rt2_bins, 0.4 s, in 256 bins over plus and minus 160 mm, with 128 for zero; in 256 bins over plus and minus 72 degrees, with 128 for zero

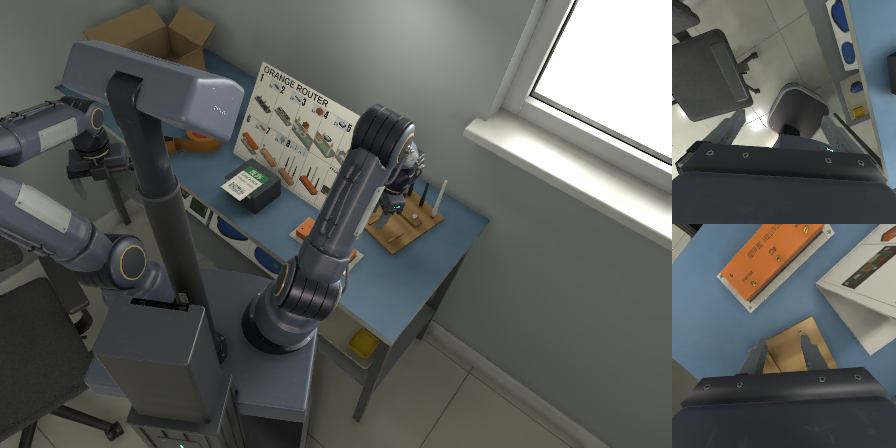R 413 -347 85, -7 17 -98, 93 36 0, 48. L 280 299 213, 0 0 -100, 41 -91 0, 110. Base. Camera -443 -239 1119, 62 0 -79, 11 -99 8

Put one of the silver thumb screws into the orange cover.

0 180 89 134 118 123 191 184 128 128 128 128 128 128 0 128 128 128
